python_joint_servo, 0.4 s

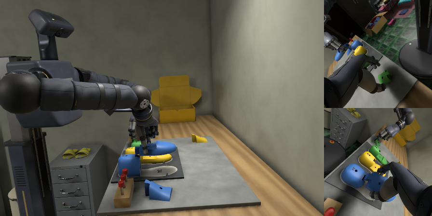R joints 91 60 -100 106 117 -56 -63, 473 -194 115, 9 0 -100, -9 100 -1, 55, tips 15 11 125, 24 79 125, 6 83 125, -10 43 56, -22 41 51. L joints 65 58 -79 119 102 -62 -53, 374 140 71, 0 0 -100, 25 97 0, 57, tips 15 -11 125, 24 -83 126, 6 -83 126, -10 -40 66, -22 -39 59. Torso joints 664. Camera 608 -1006 402, -8 98 -17, 100 7 -6
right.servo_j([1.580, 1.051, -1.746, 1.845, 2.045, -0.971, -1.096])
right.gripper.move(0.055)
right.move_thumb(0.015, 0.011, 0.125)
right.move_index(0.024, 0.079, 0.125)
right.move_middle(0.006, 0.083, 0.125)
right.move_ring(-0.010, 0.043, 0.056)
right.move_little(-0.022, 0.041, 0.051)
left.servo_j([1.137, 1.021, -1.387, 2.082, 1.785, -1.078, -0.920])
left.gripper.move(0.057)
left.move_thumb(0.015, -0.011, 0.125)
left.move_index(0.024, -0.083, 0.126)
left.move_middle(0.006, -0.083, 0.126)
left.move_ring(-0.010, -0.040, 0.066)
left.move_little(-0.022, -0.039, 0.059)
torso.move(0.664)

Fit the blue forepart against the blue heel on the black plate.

right.servo_j([1.557, 1.047, -1.749, 1.840, 2.042, -0.955, -1.096])
right.gripper.move(0.041)
right.move_thumb(0.018, 0.049, 0.115)
right.move_index(0.023, 0.061, 0.122)
right.move_middle(0.006, 0.063, 0.120)
right.move_ring(-0.010, 0.044, 0.055)
right.move_little(-0.021, 0.041, 0.051)
left.servo_j([1.137, 1.022, -1.387, 2.083, 1.785, -1.077, -0.920])
left.gripper.move(0.058)
left.move_little(-0.021, -0.039, 0.059)
